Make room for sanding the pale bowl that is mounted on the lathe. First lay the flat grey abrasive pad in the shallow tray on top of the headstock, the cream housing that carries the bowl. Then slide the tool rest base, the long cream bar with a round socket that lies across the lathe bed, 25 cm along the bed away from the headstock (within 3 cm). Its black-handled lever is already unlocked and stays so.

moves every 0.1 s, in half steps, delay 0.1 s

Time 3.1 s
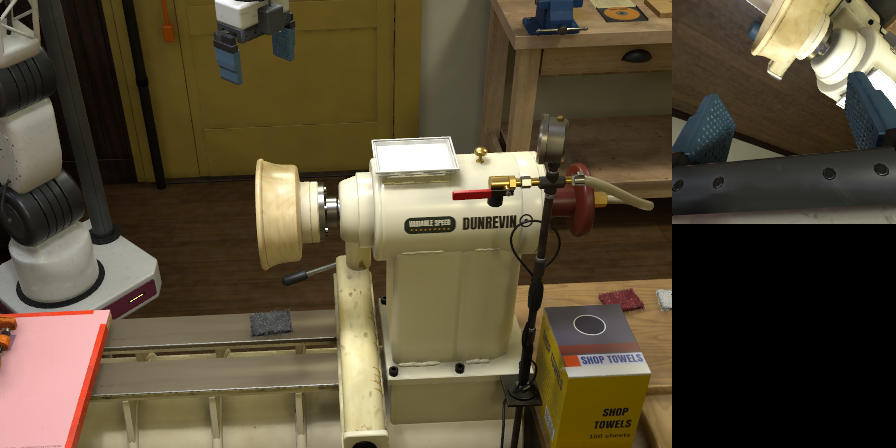C536 R465633539500600500569500572094e343601635

hold
R499508510498502500500
R498522524496506498500
R497540544494510498500
R495556560492512495500
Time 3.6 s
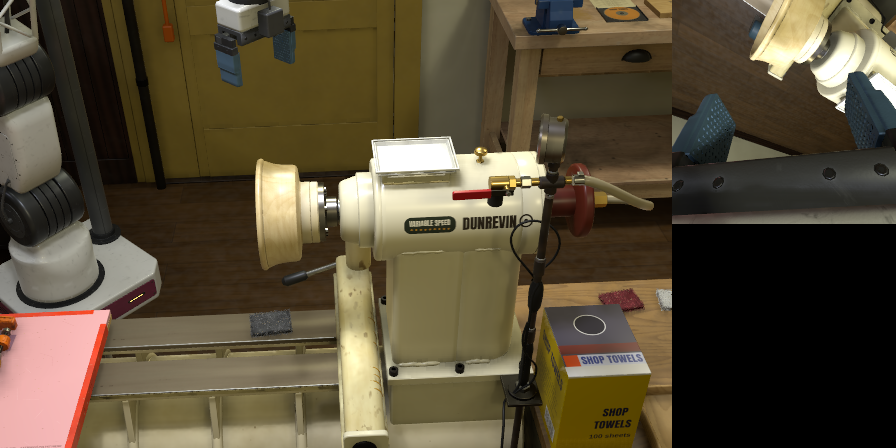C536 R465637544501600497572501570094e339600639

R495568570492514495500
R494574572490516495500
R494576572490518495500
R493578568490518495500
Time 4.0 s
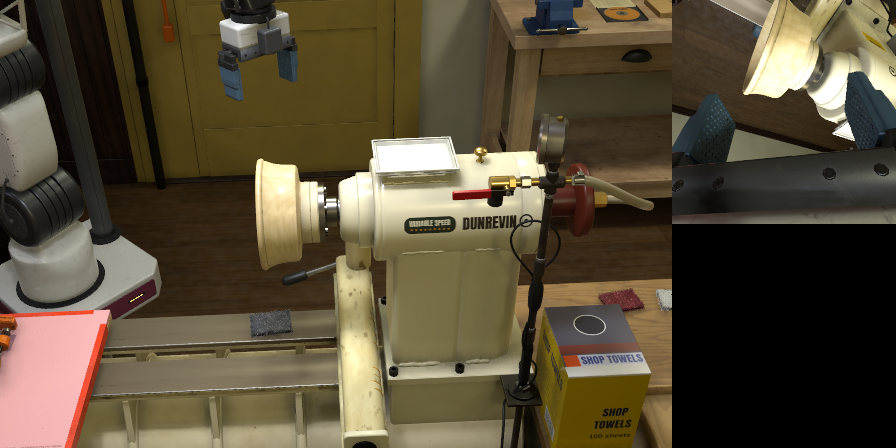C536 R464653559503599490580503561094e330599647

R493582564490518493500
R493586560490518493500
R492588556490518495500
R492590550490518495500
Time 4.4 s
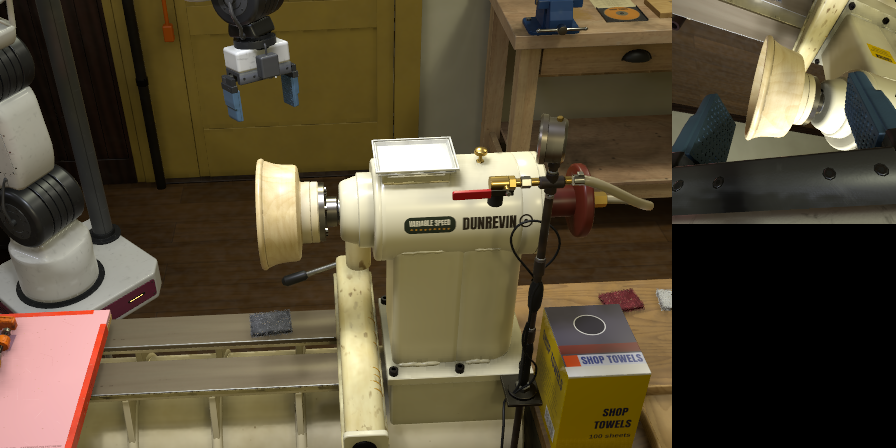C536 R462671572506598482587504549094e322599652

R493594542490518495500
R491596535488518495500
R494602526488518493500
R493602515490518493500
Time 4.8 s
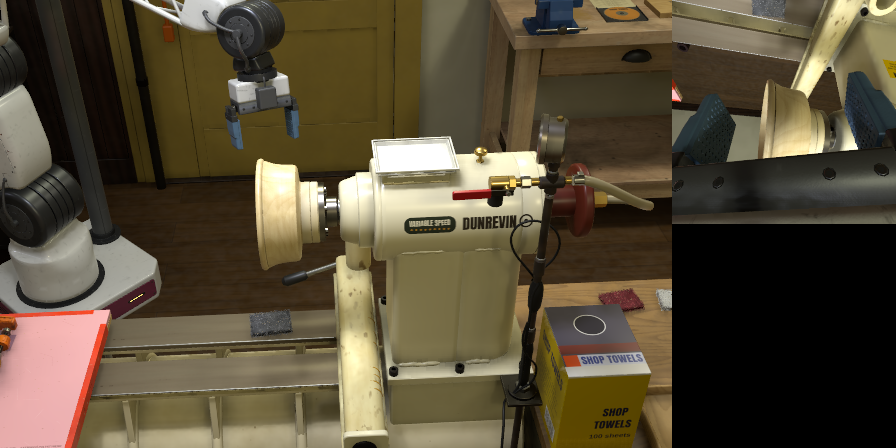C536 R461689579506596474592504538094e320600654

R494604506490518495500
R492606497490516495500
R493604489490516495500
R493604483492516495500
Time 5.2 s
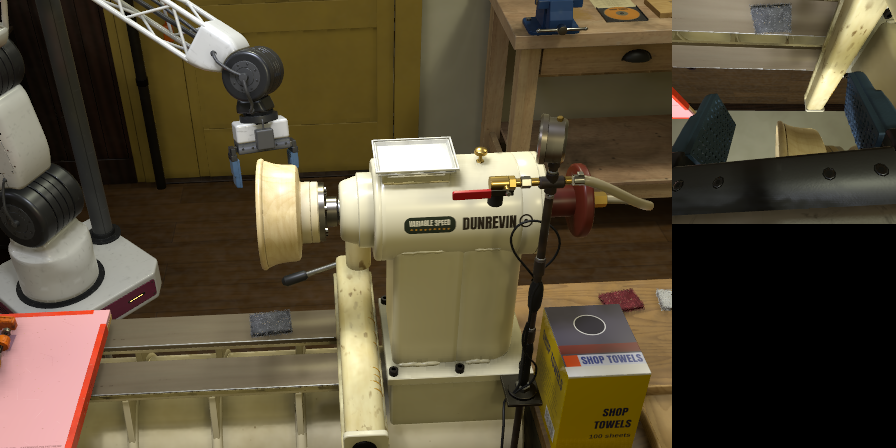C536 R459714579506594466597503524094e325602652

R494604477492514495500
R494600469492512495500
R497598464494510498500
R497598460494508498500
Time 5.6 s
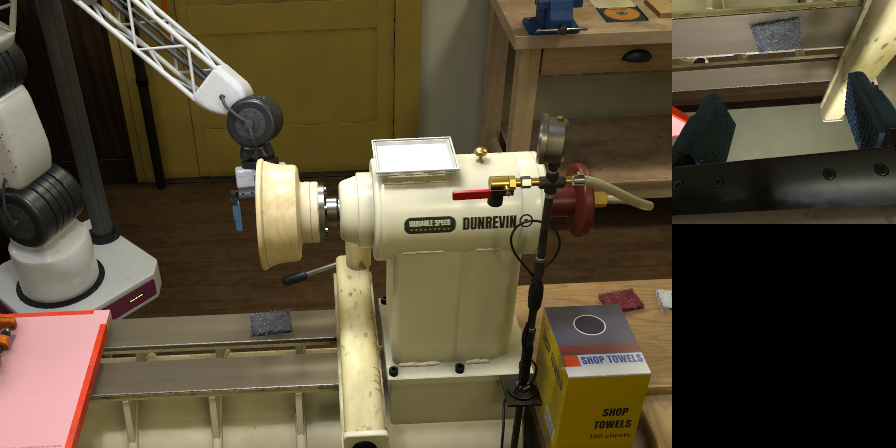C536 R458736573505592460599501515094e336605646

R498594454496506498500
R498590446498504498500
R500586442
R501580440498500500500
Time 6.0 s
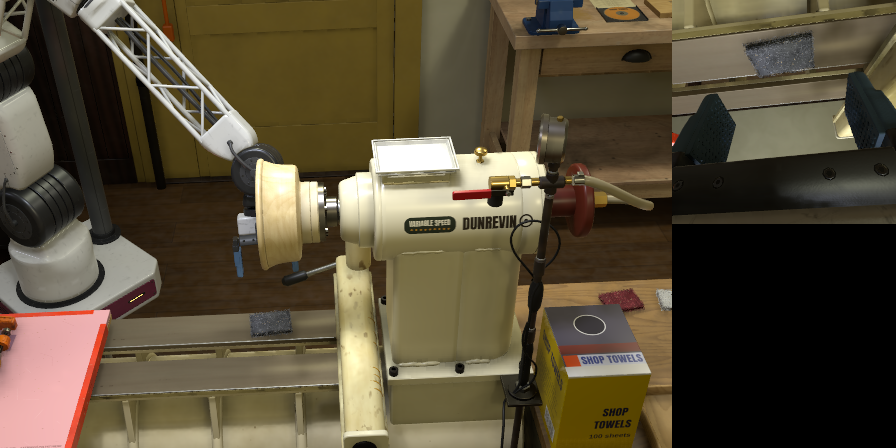C536 R458755562505591459599500511094e349609638

R502564448498500500500
R501546462e539512469
R500526478e524504480
hold
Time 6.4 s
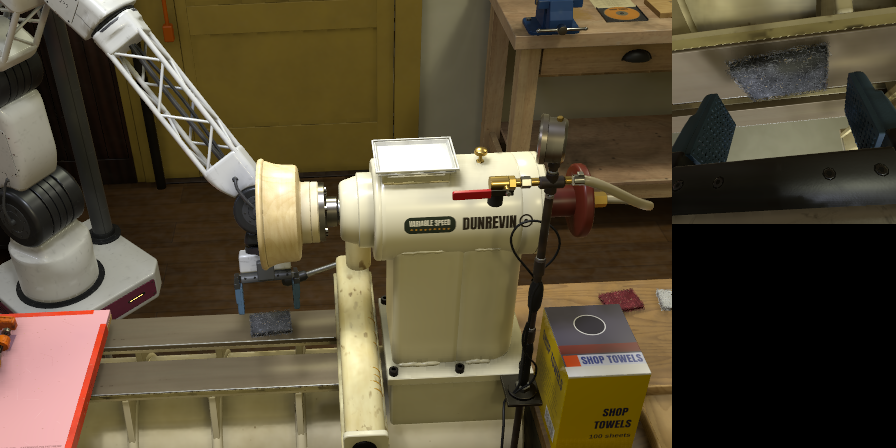C536 R458766553505591458599500511094e358612631

hold
hold
hold
R503508492
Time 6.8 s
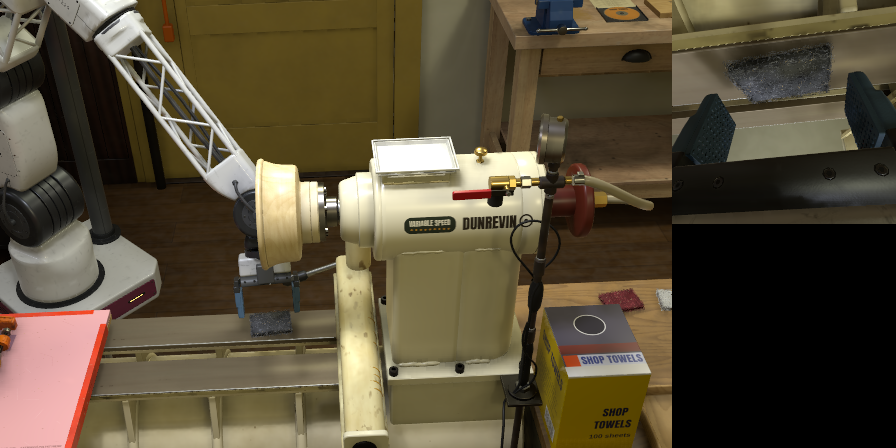C536 R458766553505591458599500511094e358612631

R503514486500498500500
R501520486
R501520490
R501518492
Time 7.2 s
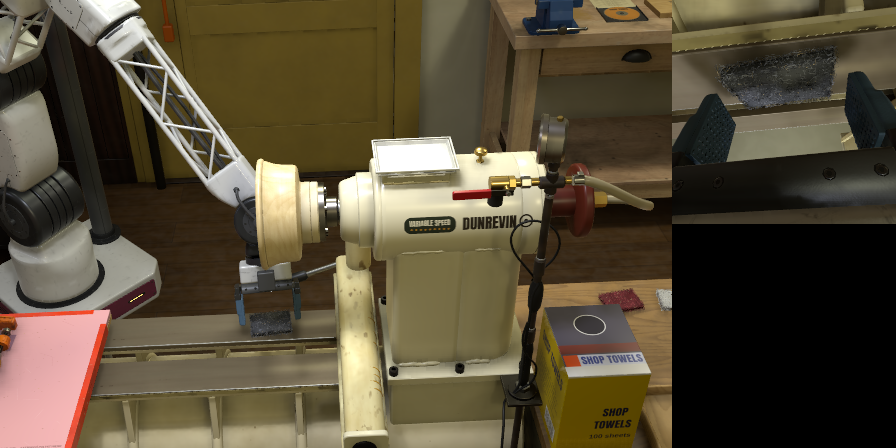C536 R458770550505591458599500512094e361614629

R500516494
hold
hold
R500504498500500500460
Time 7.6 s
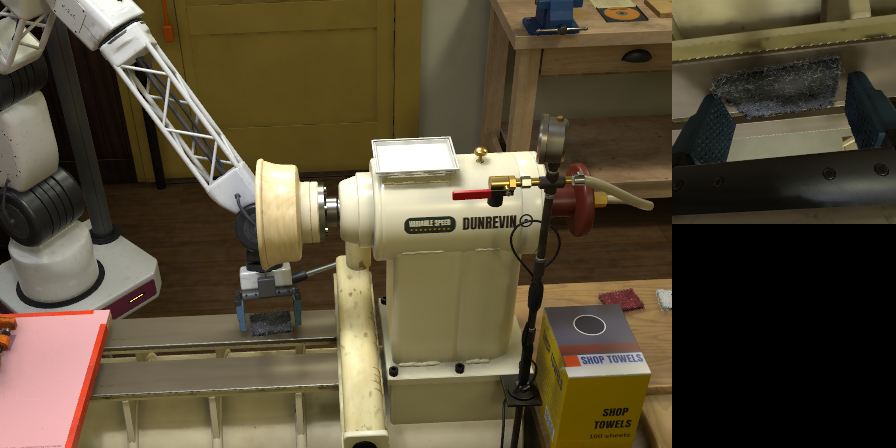C536 R458771550505591458599500512094e362614628

R500504498500500500460
R500504498500500500460
hold
R500504498498500500460
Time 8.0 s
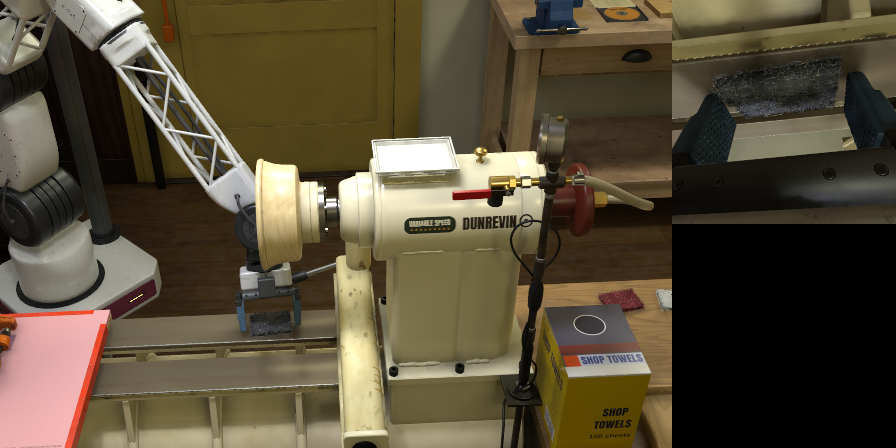C536 R458771550505591459599500512079e362614628

R500504500498500500461
hold
hold
hold
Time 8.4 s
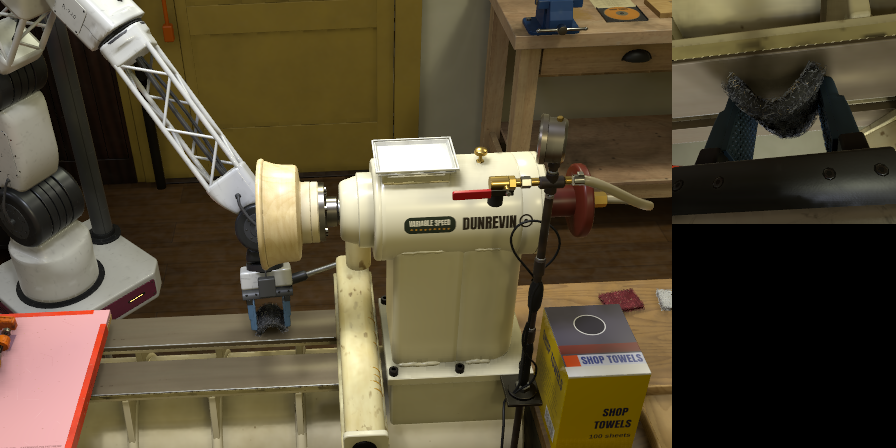C536 R458771550505591458599500512041e362614628

hold
hold
hold
R501486514
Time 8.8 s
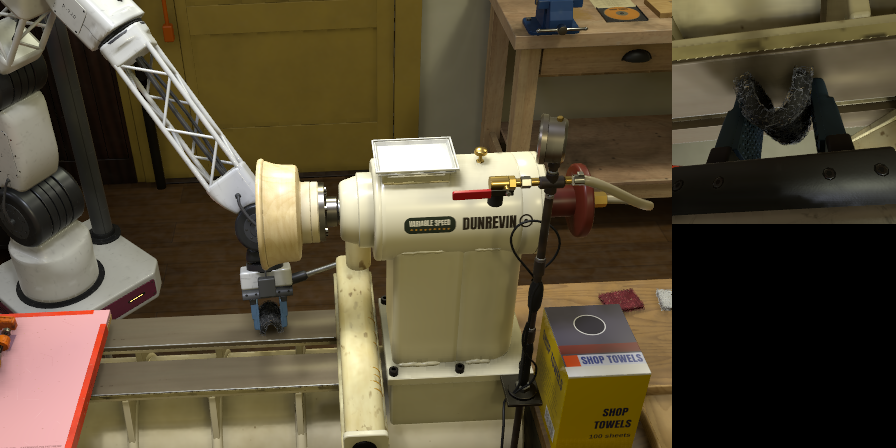C536 R458771550505591458599500512040e362614628

R502466530
R502440546
R501426560
R505416567
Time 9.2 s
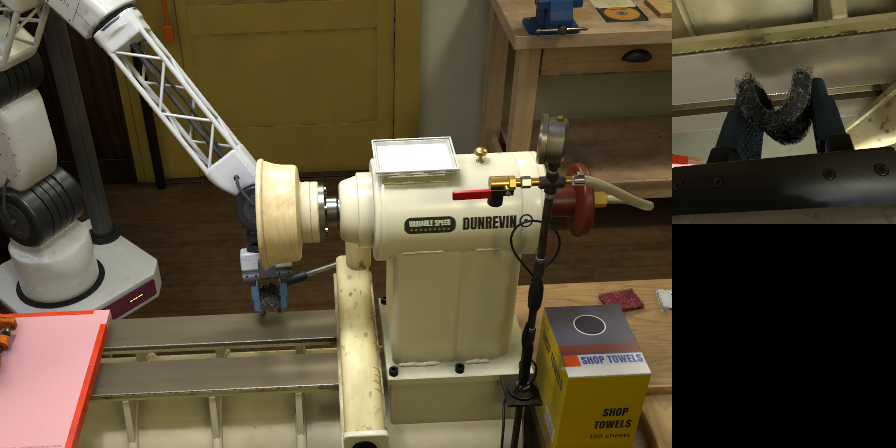C536 R459760559505590458599500512040e354610635

R507410567
R509408565
R513406559
R520404548502502500500
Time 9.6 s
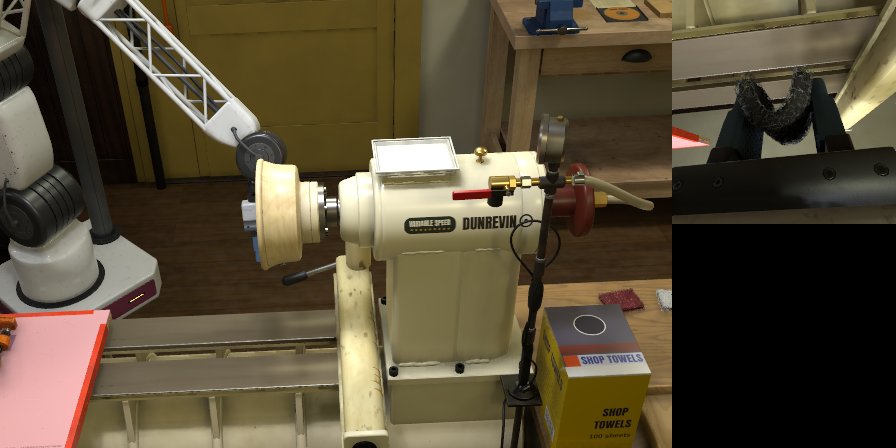C536 R461741572505590458599500512040e341606645

R527400538
R534398529500502500500
R539398519500504500500
R543400509
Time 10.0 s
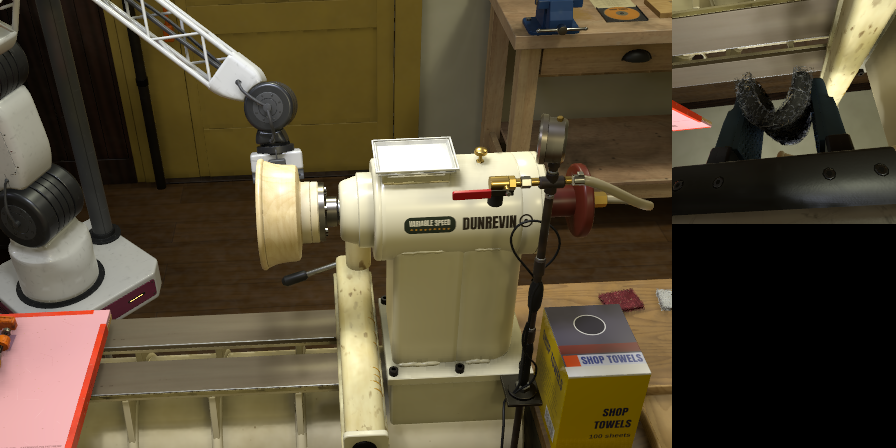C536 R466722579505590458599500511040e335604648

R548400502500504500500
R550402496
R551400494500504500500
R551402494
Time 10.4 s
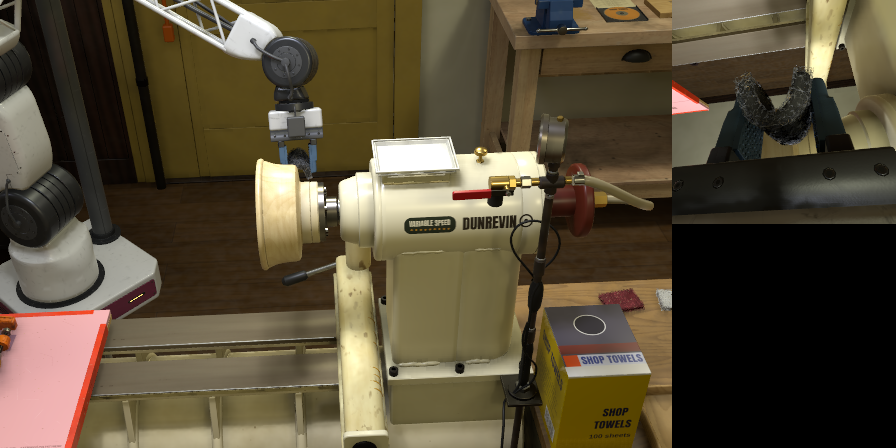C536 R478698579503591458600500508040e336602648

R549400494500504500500
R551404492
R553404490500504500500
R555408484
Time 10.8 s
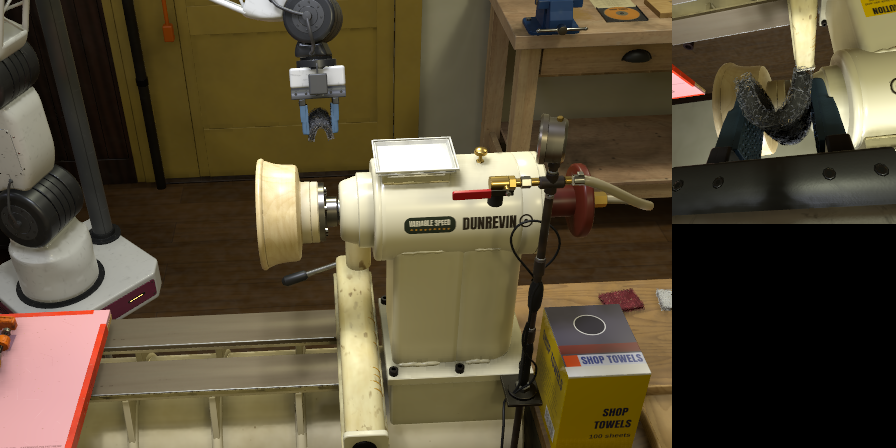C536 R489677577502591458600500505040e342602647

R558412474500504500500
R563422459
R566434445
R566452431498502500500
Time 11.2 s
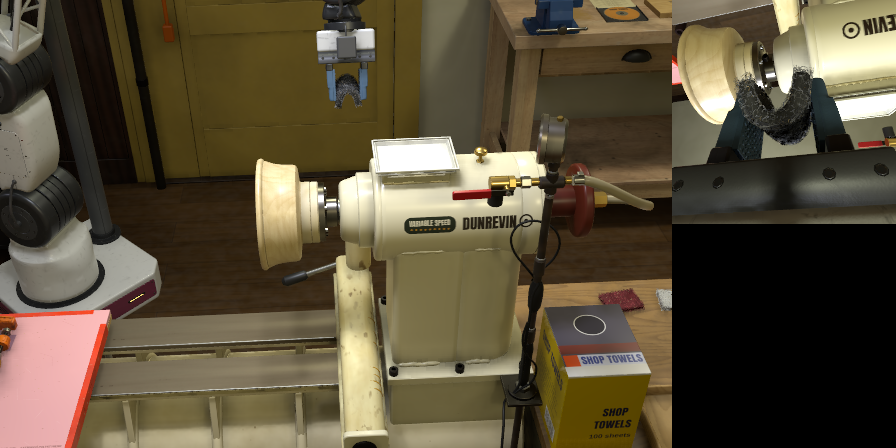C536 R502660569501591458600500503040e354604642

R564472419
R561490408
R558504404500500500500
R553516406
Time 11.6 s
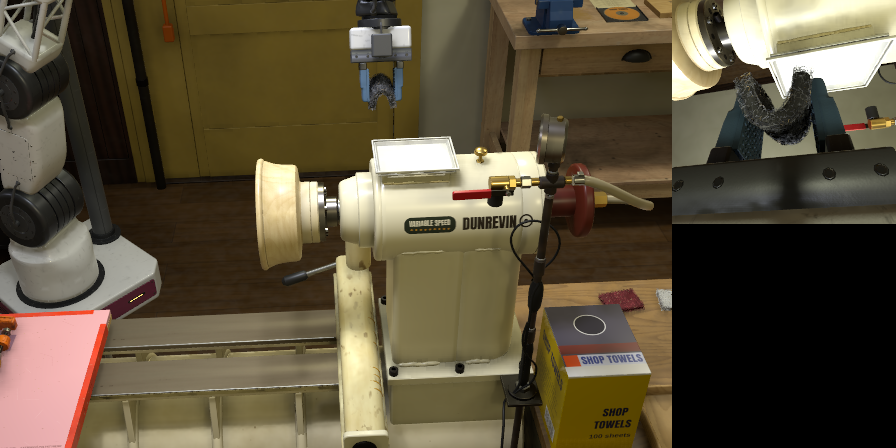C536 R513656553501591458600500502040e366608635

R551524414
R537540437
R523554460
R510554481
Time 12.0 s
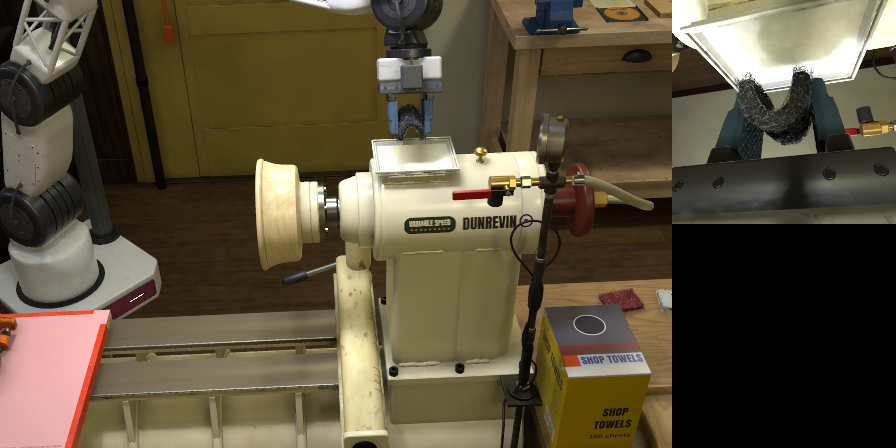C536 R522663538500591458600500502040e380614626

R502546494498500500540
R500526500500500500540
R500508500500500500540
R500498500500500500537
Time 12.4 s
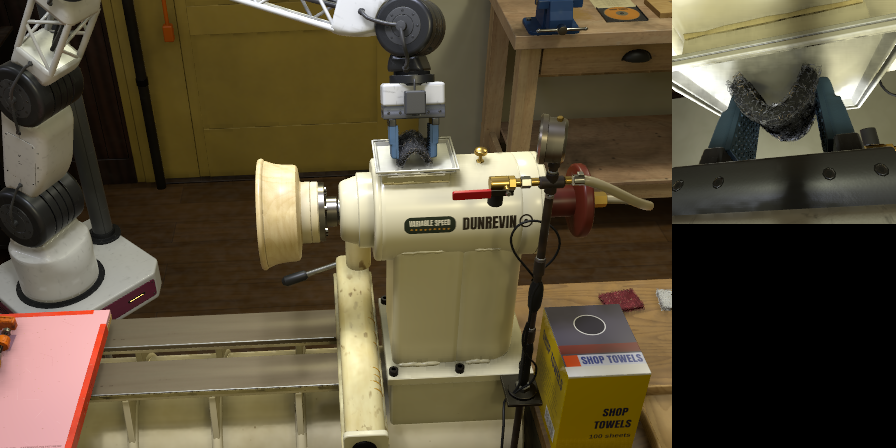C536 R523671536500591458600500502063e382615624

hold
hold
hold
hold
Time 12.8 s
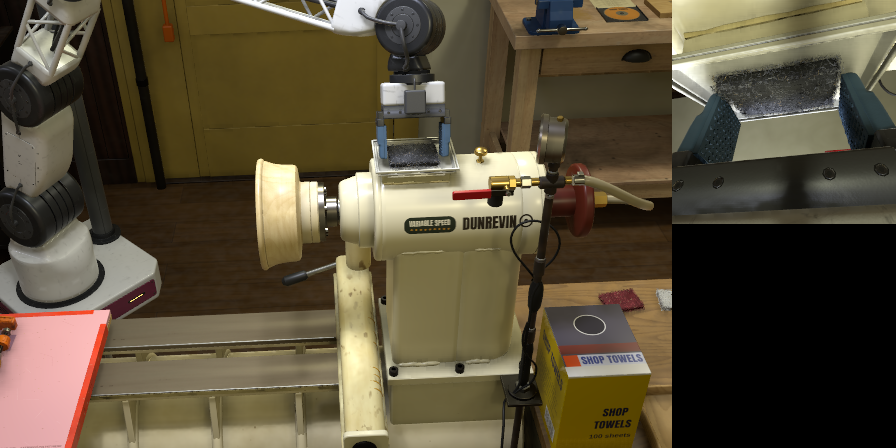C536 R523671536500591458600500502085e382615624

hold
hold
R500480504
R499456512
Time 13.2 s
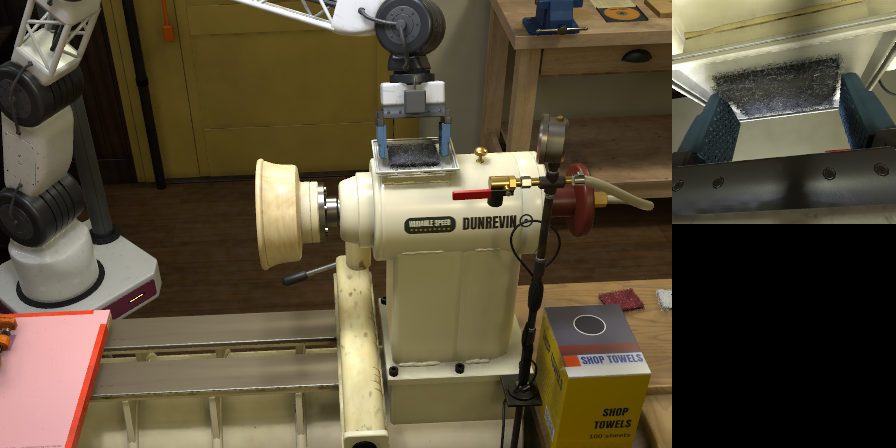C536 R523670536500591458600501502085e382615624

R491442533
R484446557
R474466580
R468492596
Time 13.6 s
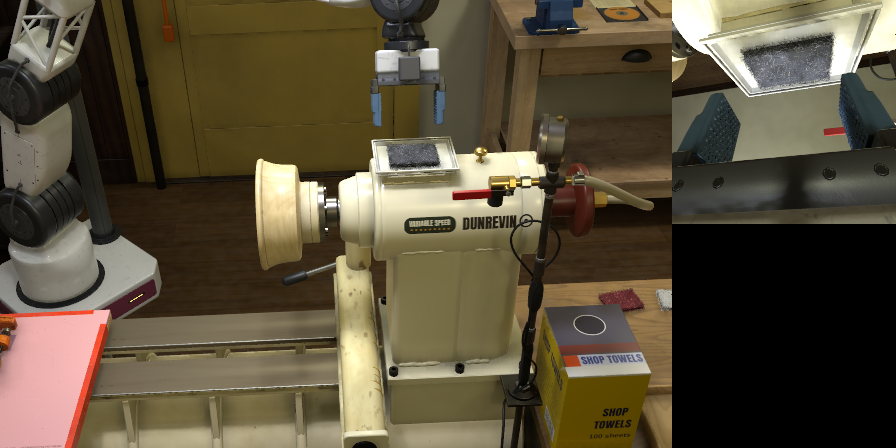C536 R520659547501591458600500502085e376612630

R466506602500500500500
R466510602
R466520600502500500500
R467534596504500500500
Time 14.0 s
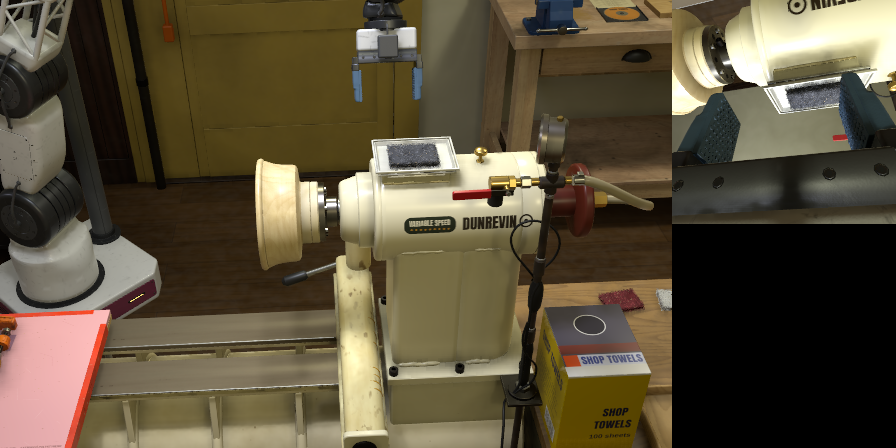C536 R514661566501591458600500502085e367608637

R467556584506500500500
R469574568506500500500
R474588550508500501500
R477598534510500501500
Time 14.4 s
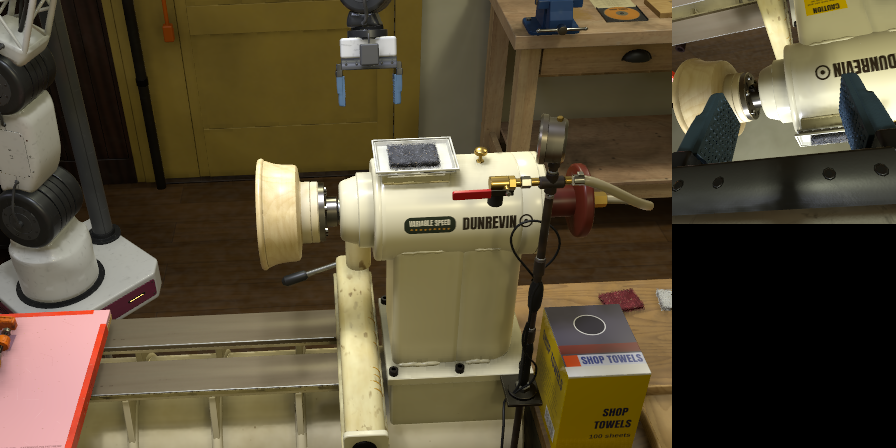C536 R507673583501592461600500502085e358605643

R482606521512500501500
R485606511510500501500
R488608505510500501500
R488608501510500499500e521502490
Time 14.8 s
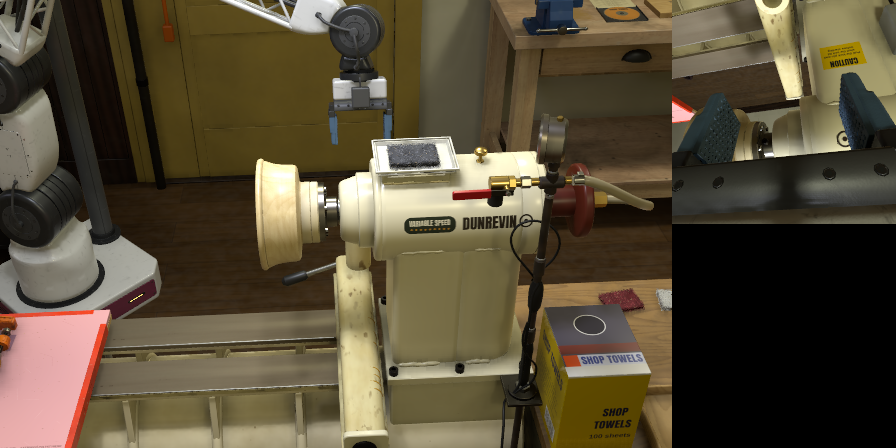C536 R503696587500594467600500502085e357606644

R490608497510500499500
R490606493508500501500
R495602490
R497596486502500500500
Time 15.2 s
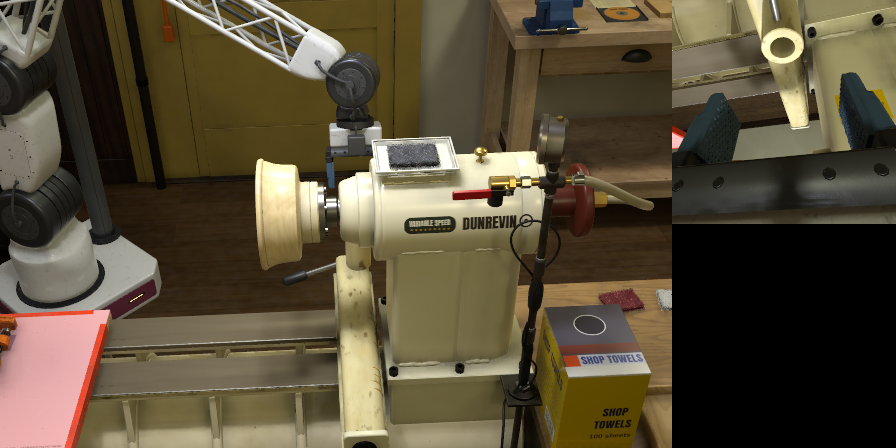C536 R501718586500596473600500502085e363608641

R499576486
R499548488
R499524492
hold
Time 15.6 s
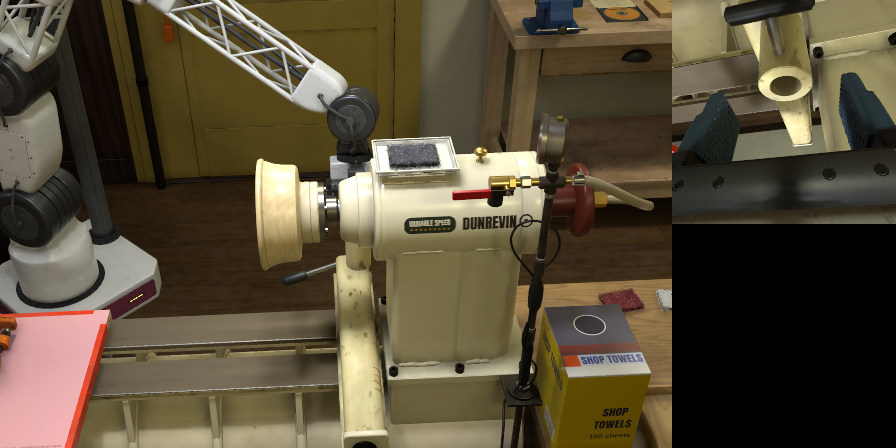C536 R501733583500596474600500502085e369611638

R500500500
hold
R500504500
R500520496
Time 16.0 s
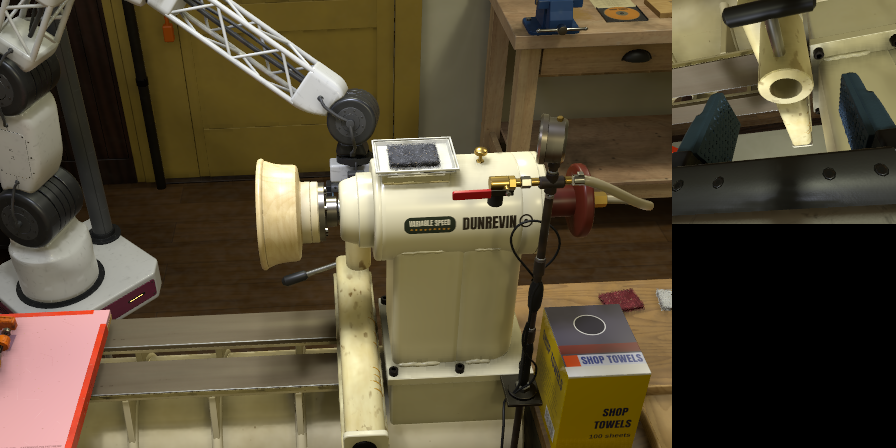C536 R501733583501596474600500502085e369611638

R501536490502500500491
R501552486
R501558484500500500485
R499554488
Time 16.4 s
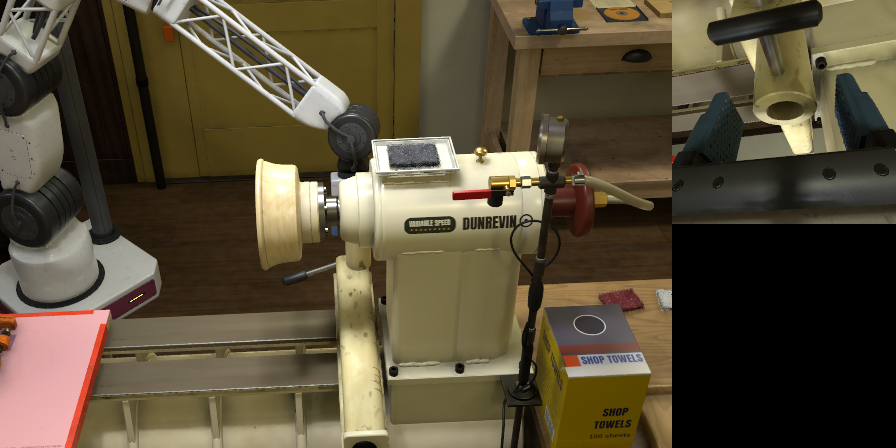C536 R501743580500597474600500502070e374614636

R499540490
R500520494
hold
R500500500
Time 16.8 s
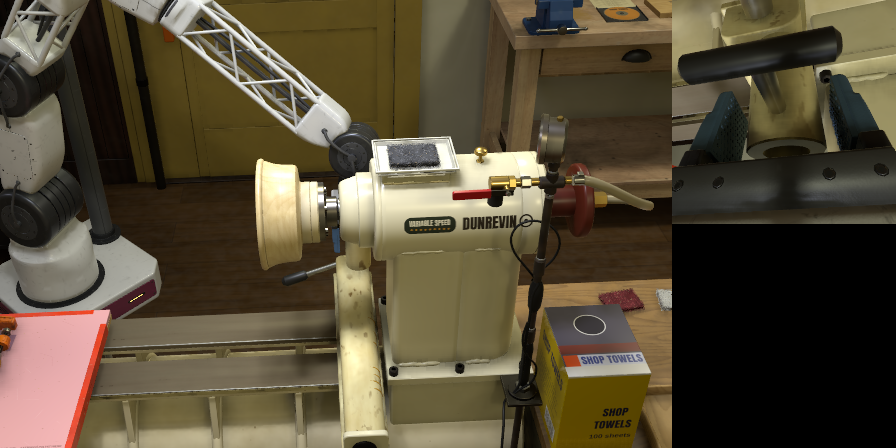C536 R501748579500597474600500502070e377615634

R500502500500500500469
hold
R500500500
hold
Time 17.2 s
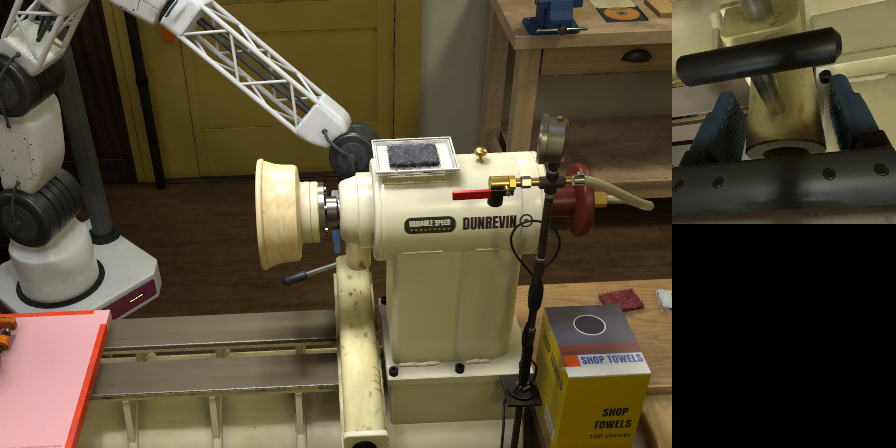C536 R501749579500597474600500502070e377615634

hold
hold
hold
hold
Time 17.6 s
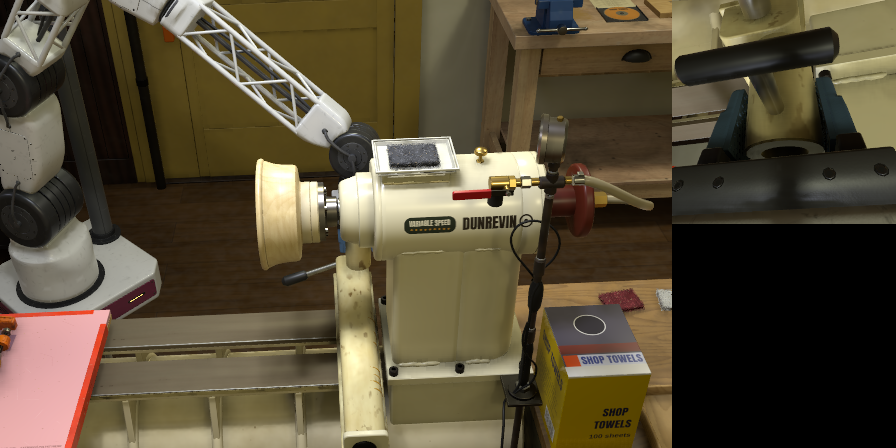C536 R501749579500597474600500502050e377615634

hold
hold
R488500499
R476500500
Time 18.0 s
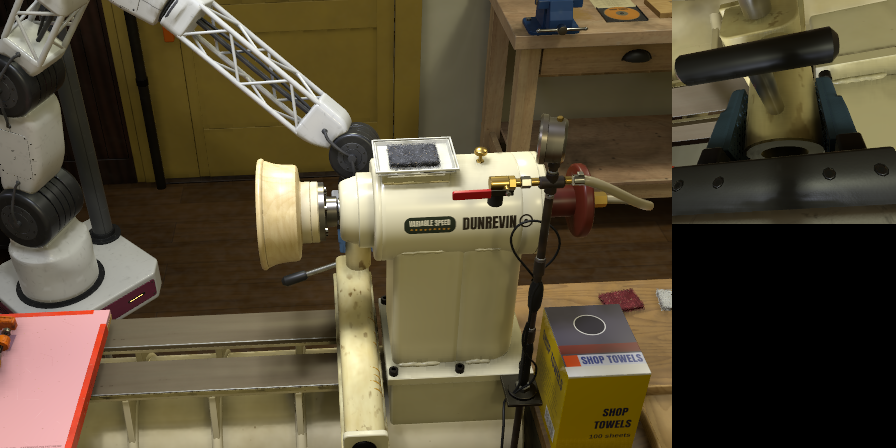C536 R501749579501597475600500502050e377615634

R456500499
R440500499
R422500498
R412500497
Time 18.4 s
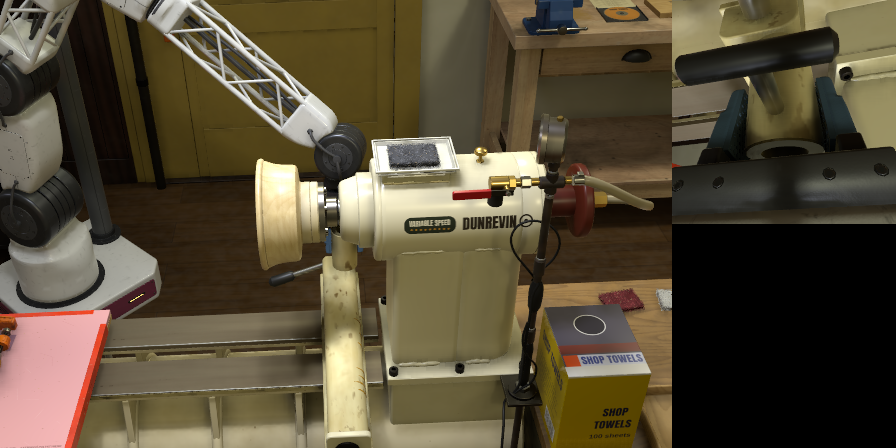C536 R491749579501597474600500502050e369612636

R406500499
R404500499
R404500499
R404500499
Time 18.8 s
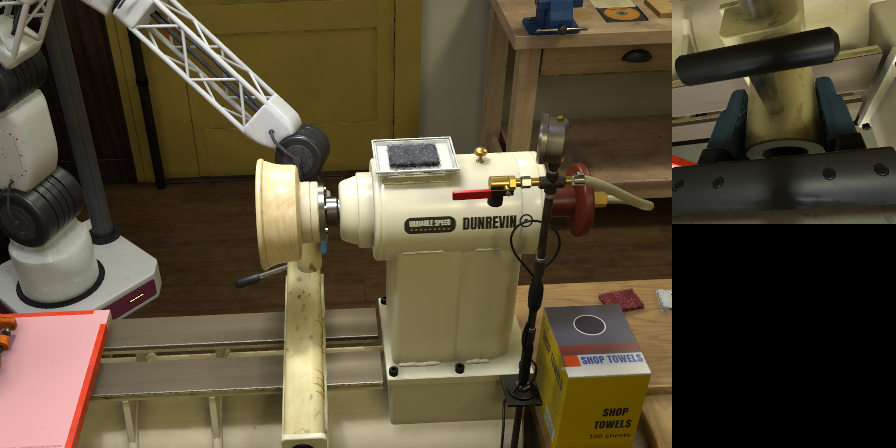C536 R472749578501597474600500502050e355608639

R406500499
R404500499
R406500499
R410500499
